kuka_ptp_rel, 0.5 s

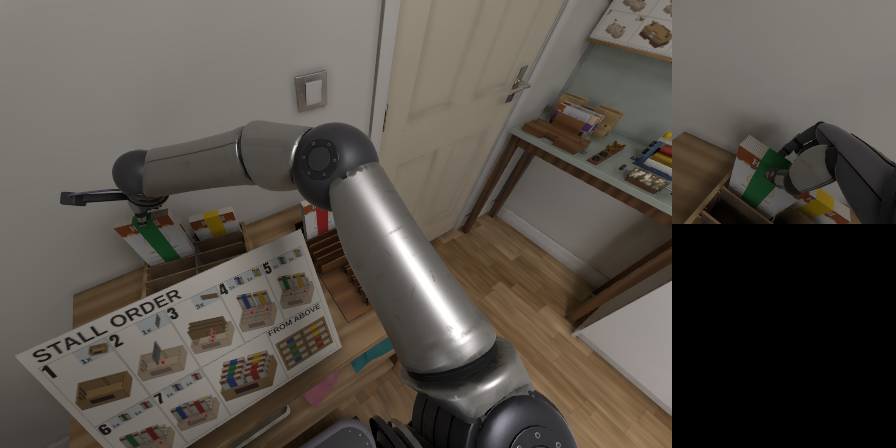R joints 119 3 53 69 -81 -38 85, 629 124 246, 5 40 -92, 99 -13 0, 7, tips 13 26 104, 13 53 105, 6 37 53, -8 36 47. Torso joints 819. Base. Head -29 49. Camera 120 -38 649, 58 -32 -75, -48 -88 0

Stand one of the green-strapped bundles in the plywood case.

PTP_REL {A1 -4.05, A2 -2.32, A3 -4.90, A4 0.68, A5 -7.14, A6 6.13, A7 8.96}
GRIP(0.0)
